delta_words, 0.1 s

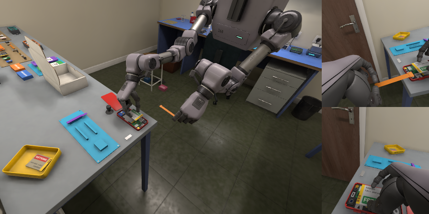R -87 474 485, 33 90 -27, -73 6 -68, 17, tips 14 24 124, 22 68 126, 5 45 62, -12 43 56, -28 40 51. L 100 430 418, -33 93 18, 48 0 88, 1, tips 16 -36 108, 22 -57 110, 5 -46 62, -12 -43 56, -28 -41 51. Base. Camera 521, 5 67 74, 100 -8 0

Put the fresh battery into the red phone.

R left 6 down 4 away 3 tipleft 2 close 15t502513497i499487496m500500500r500500500l500499501 L right 0 close 1t501495498i500505497m500500500r500500500l500500500 B500500500
